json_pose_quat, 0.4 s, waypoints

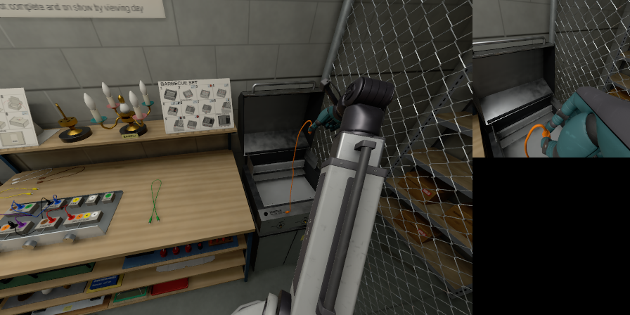R 499 -238 543, 44 33 -83, 55 -83 -4, 0, tips 14 39 121, 17 59 122, 7 33 70, -8 29 64, -17 31 57. Base. Camera 37 150 825, 77 -18 -61, -23 -97 0
{"arm": {"position": [0.499, -0.238, 0.543], "rotation": [0.102, -0.917, -0.272, -0.272], "gripper": 0.000, "thumb": [0.014, 0.039, 0.121], "index": [0.017, 0.059, 0.122], "middle": [0.007, 0.033, 0.070], "ring": [-0.008, 0.029, 0.064], "little": [-0.017, 0.031, 0.057]}, "base": [0.000, 0.000, 0.000]}

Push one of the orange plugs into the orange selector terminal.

{"arm": {"position": [0.475, -0.281, 0.543], "rotation": [0.095, -0.932, -0.226, -0.267], "thumb": [0.017, 0.048, 0.117], "index": [0.018, 0.050, 0.119], "ring": [-0.008, 0.029, 0.063], "little": [-0.016, 0.031, 0.058]}}
